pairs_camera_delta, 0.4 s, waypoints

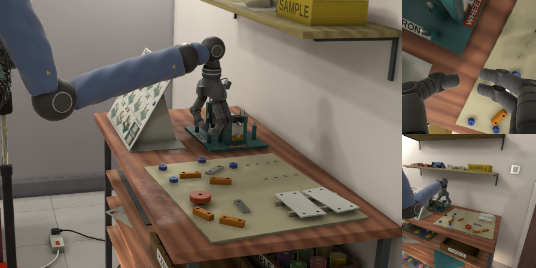R 27 -9 2071, -3 95 31, 66 25 -70, 31, tips 0 -28 159, 15 26 159, -15 25 160. Base. Camera 1464, 4 -95 -30

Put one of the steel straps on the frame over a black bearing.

position x=+21 y=+88 z=-125 rotation rx=+0.0 ry=-12.5 rz=-3.7 grip=-1 thumb thumb_x=+0 thumb_y=+0 thumb_z=+0 index index_x=+0 index_y=+0 index_z=+0 middle middle_x=+0 middle_y=+0 middle_z=+0 | base forward=+0 left=+0 turn_left=+0.0
